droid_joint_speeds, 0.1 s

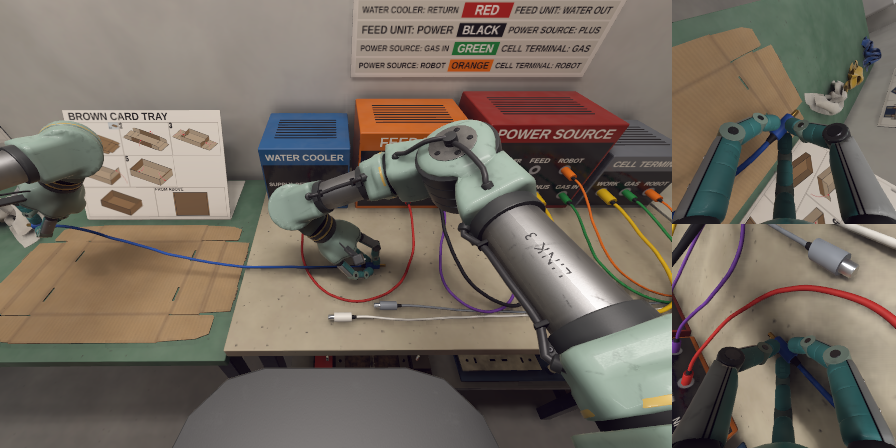R joints 95 -5 -122 78 135 -123 29, 495 -74 17, 5 -65 -76, -5 76 -65, 14, tips 0 -14 147, 15 6 146, -14 6 146. L joints 98 60 -106 86 98 -126 -21, 514 599 127, 0 71 -70, 0 70 71, 10, tips 0 10 145, 13 -6 146, -13 -6 146. Torso joints 342. Base. Head 0 45. Camera 107 3 529, 71 0 -71, 0 -100 0

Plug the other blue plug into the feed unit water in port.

[0.00, 0.00, 0.00, 0.00, 0.00, 0.00, 0.00, 1.00, 0.000, 0.034, -0.018, -0.038, -0.020, -0.022, 0.041, -0.020, -0.031, 0.00, 0.00, 0.00, 0.00, 0.00, 0.00, 0.00, 1.00, 0.000, 0.000, 0.000, 0.000, 0.000, 0.000, 0.000, 0.000, 0.000, 0.000, 0.000, 0.000, 0.00, 0.00, 0.00]
